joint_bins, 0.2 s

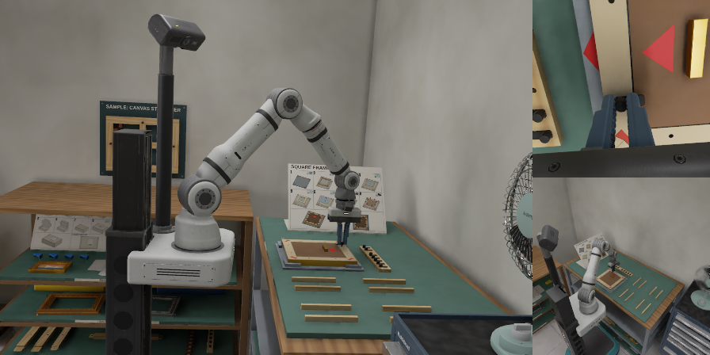R joints -24 38 102 -1 41 -68, 557 219 67, 0 -1 -100, -100 -5 0, 10. Torso joints 525. Base. Camera 217 -1526 567, 3 99 -16, 100 -2 5

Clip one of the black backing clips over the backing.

128 130 128 128 126 128 0 128 128 128 128
